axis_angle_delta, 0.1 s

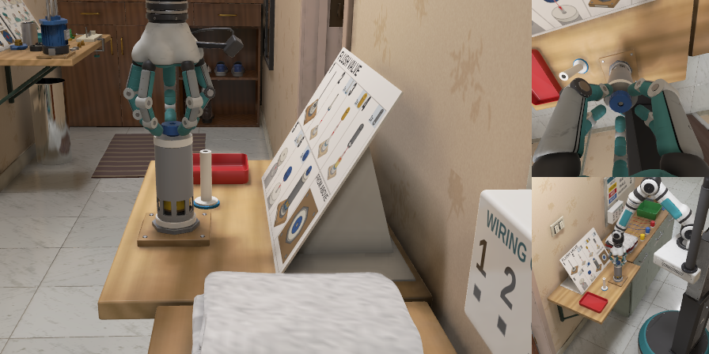R 457 194 923, -1 0 -100, -81 -59 1, 48, tips 0 -32 147, 30 -10 146, 19 26 146, -19 26 146, -30 -10 146. Camera 758 -690 1157, -16 93 -33, 98 18 2

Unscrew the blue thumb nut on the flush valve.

position: 0.1 0.0 -0.1; rotation: 0.41 -0.49 0.77 0.7; gripper: 4.3; thumb: 0.0 0.4 0.0; index: -0.3 0.1 0.0; middle: -0.2 -0.3 0.0; ring: 0.2 -0.3 0.0; little: 0.3 0.1 0.0
